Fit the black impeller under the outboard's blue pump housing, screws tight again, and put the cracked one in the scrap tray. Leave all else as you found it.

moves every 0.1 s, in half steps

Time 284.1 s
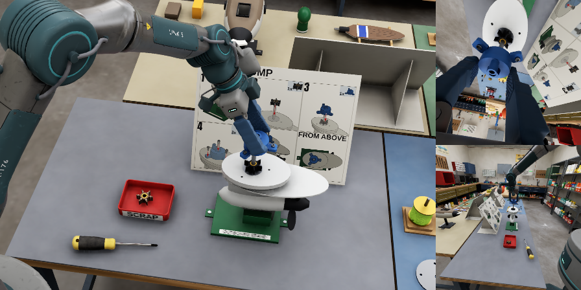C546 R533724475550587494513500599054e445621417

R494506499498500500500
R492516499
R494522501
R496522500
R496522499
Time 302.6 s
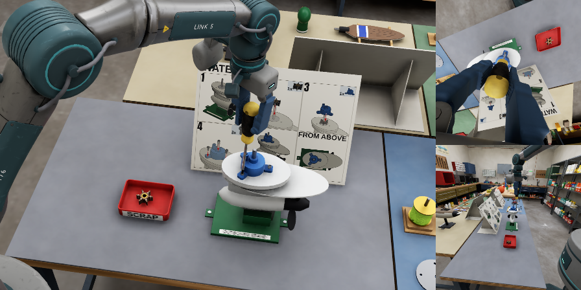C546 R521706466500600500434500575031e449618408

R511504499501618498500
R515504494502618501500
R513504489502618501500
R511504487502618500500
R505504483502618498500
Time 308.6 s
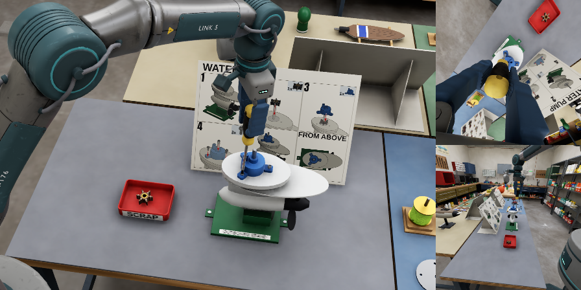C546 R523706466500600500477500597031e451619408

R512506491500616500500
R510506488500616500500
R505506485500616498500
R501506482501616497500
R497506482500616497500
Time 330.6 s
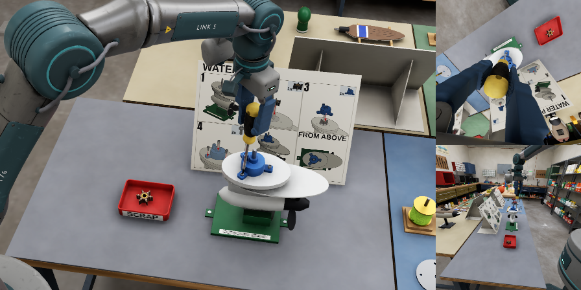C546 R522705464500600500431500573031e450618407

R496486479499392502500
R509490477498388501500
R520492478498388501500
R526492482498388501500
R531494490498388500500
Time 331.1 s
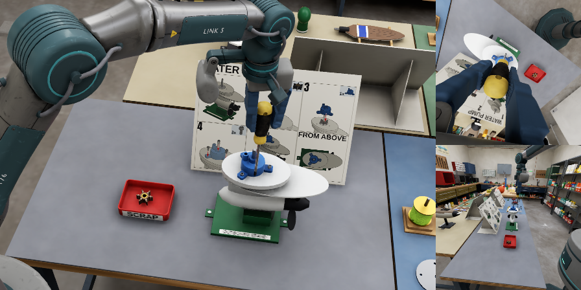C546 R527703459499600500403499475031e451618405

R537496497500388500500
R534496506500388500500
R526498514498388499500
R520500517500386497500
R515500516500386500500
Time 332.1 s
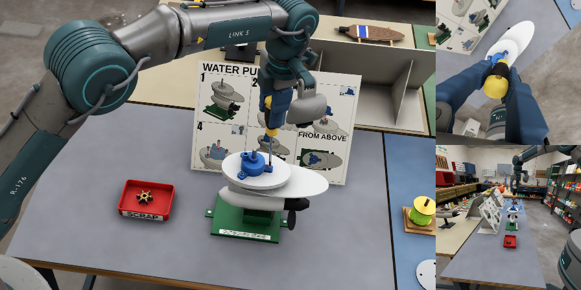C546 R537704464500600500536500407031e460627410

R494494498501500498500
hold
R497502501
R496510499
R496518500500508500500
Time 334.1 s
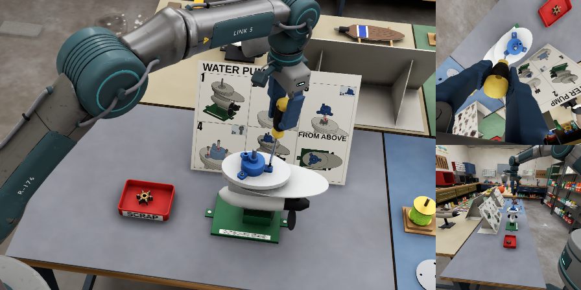C546 R539706471499600499464500593031e463633415

R510510494501618498500
R507510487502618499500
R506510486502618498500
R504510487500618498500
R499510487499618498500
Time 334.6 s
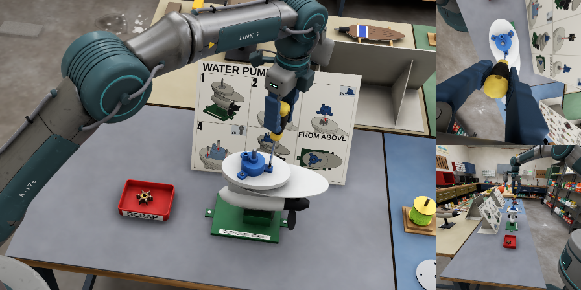C546 R541706468499600500568501574031e465634413

R495510484500618497500
R492510485500618497500
R492510485500618500500
R489510487500618500500
R486510489500620500500
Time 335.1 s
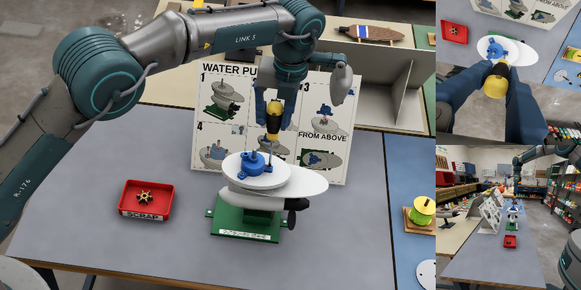C546 R540706465500600501596500472031e463630411

R487510494498612500500
R490510498498568501500
R492510498499524498500
hold
hold
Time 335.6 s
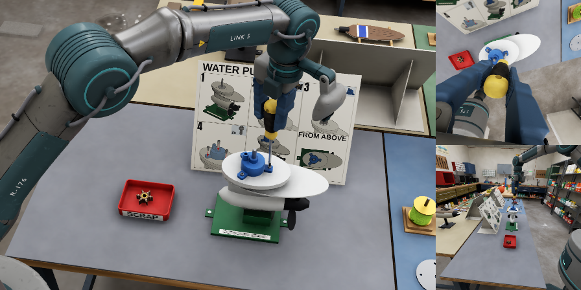C546 R538706464501600501576500435031e461628410

R497500500
R498490501498492501500
R503488503498452501500
R505488503500410500500
R506494506500390500500
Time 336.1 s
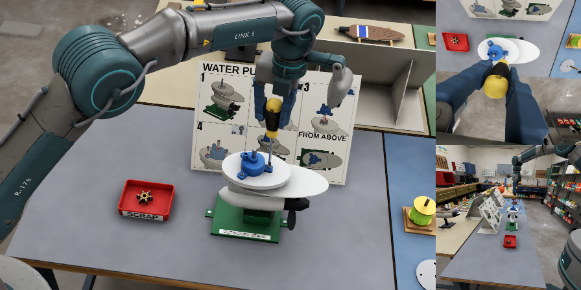C546 R540705465500600499597500476031e462630411

R505496507502386499500
R501496508502386500500
R499496510500386500500
R496496511500386500500
R493498512500386500500
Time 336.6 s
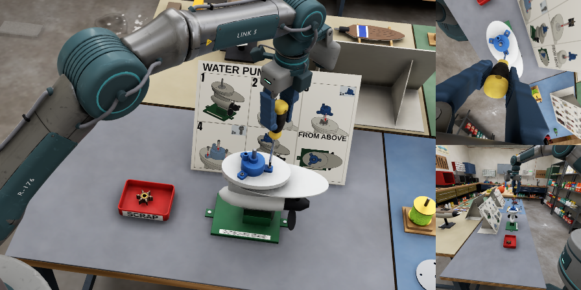C546 R541705468500600500566500575031e464632413

R491496510500386500500
R491496511498386501500
R487496510498386501500
R487498505500386502500
R486496502500386502500
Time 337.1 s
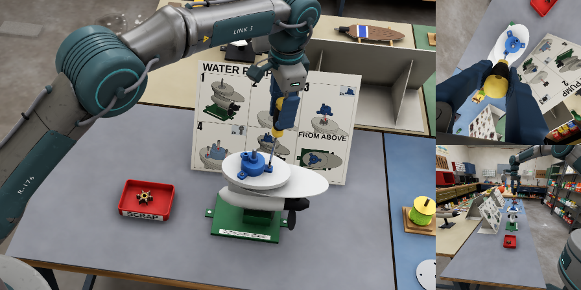C546 R539705471500600500465500594031e463632414

R482496497500386500500
R482496495500386500500
R485496493499386502500
R487496493498386501500
R489498492498386501500
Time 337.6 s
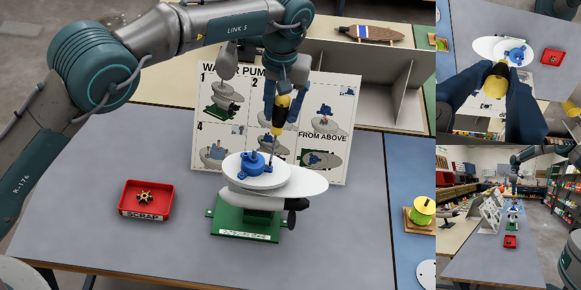C546 R535705470500600500401500512031e460629413

R489496490498386500500
R492498484500384500500
R493496484500384500500
R496496485500394500500
R498496493498434499500
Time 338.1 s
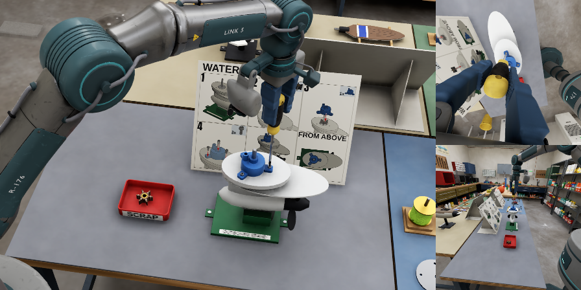C546 R535705466500600500438500422031e459627411

hold
hold
R497496500500500500500
hold
hold
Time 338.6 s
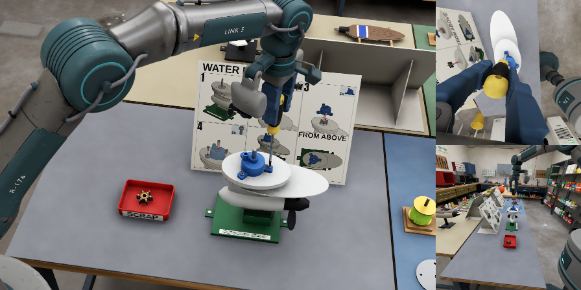C546 R535705467500600500441499419031e459627411

R496506495502498499500
R495514496502506499500
R495510504500548500500
R496506511500592500500
R497506514500612500500
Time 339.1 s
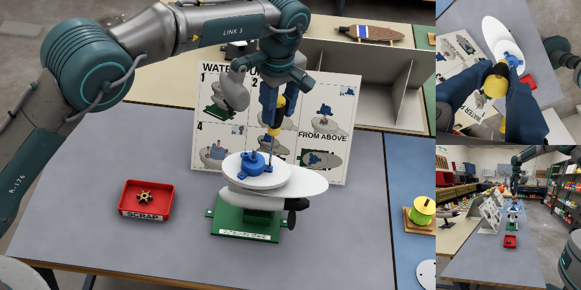C546 R534706468500600500412500453031e459627411

R504506512502616501500
R506506511502616501500
R507506509502616498500
R506506506502616496500
R509506504501616498500
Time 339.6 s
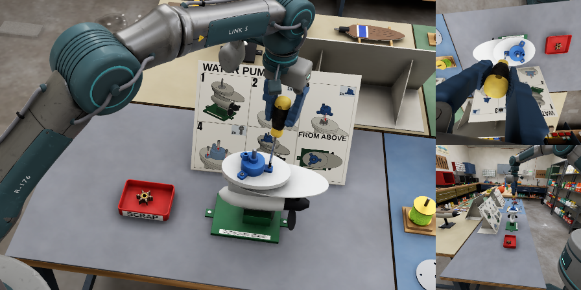C546 R537706471500600500418500557031e461631414

R513506500502616499500
R513506497502616499500
R511506495500616497500
R508506492499616497500
R505506487501616496500
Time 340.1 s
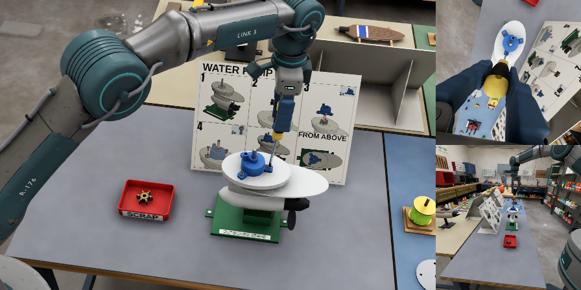C546 R540706470499600500513500599031e464634414

R504506486500616496500
R503506485500616498500
R500508487497616499500
R496508485499616498500
R494508485498614499500
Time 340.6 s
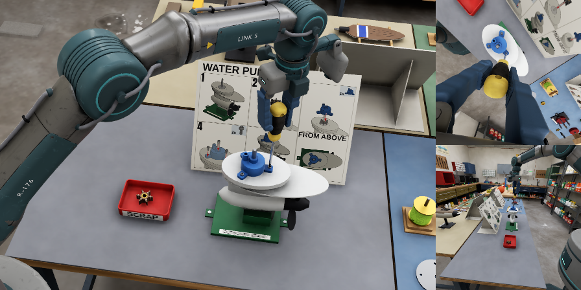C546 R541706466500600501594500535031e464632412

R491508487498614499500
R488508489498616500500
R484508492498616498500
R484506491500608498500
R491496495500568500500
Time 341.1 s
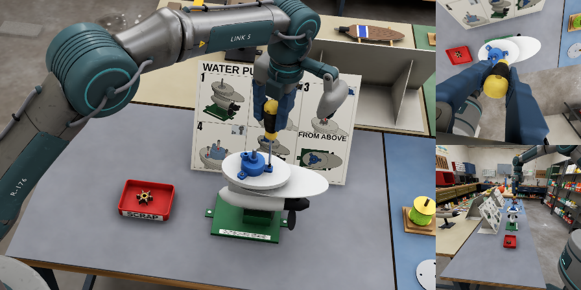C546 R538706464501600501579500439031e461628410

R497488499498518501500
R503486503497456500500
R505490503500408500500
R503494505500390500500
R505496509500388500500
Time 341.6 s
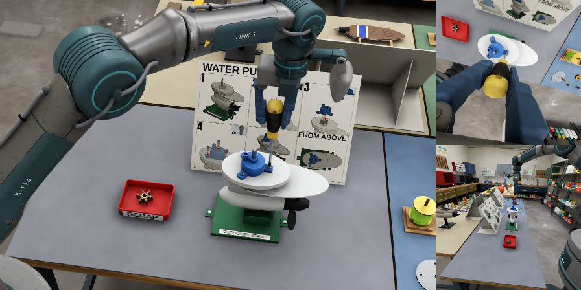C546 R540705465500600500600500497031e463630411

R504496512500386500500
R499498512500386500500
R495496511500386500500
R491496511500386500500
R492496509501386501500
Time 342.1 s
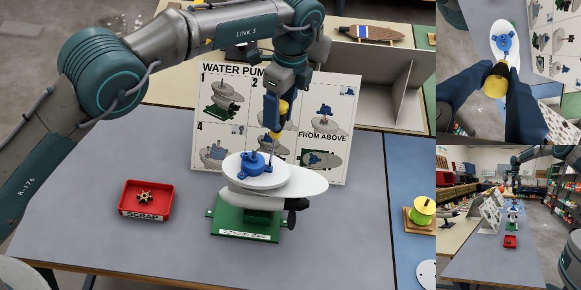C546 R540705469500600500549500587031e463632413

R490496507501386502500
R487496505500386500500
R485496507498386500500
R482496503498386500500
R486498498500386502500
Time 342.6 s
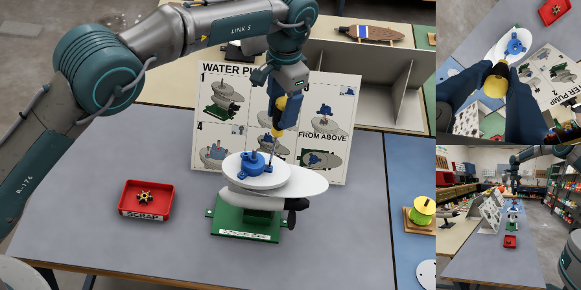C546 R538705471500600500445500584031e462631414

R486496497499386502500
R487496494499386502500
R487496493498384501500
R486496489500384500500
R489496486500386500500
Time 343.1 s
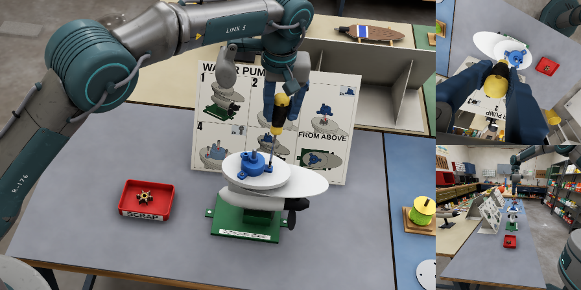C546 R535705469500600500401500490031e460629412

R492496486498386500500
R495498487498386500500
R498498486500394500500
R499496492500434500500
hold
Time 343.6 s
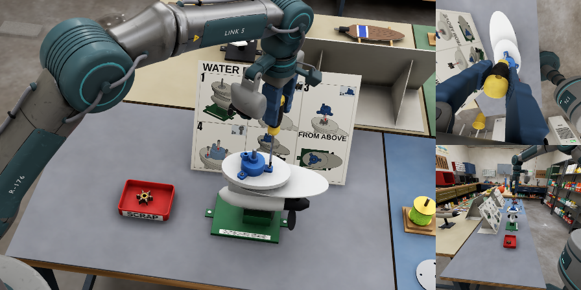C546 R535705466500600500441500419031e459627410

R496498501499496498500
hold
hold
R496496498
hold
R496500501
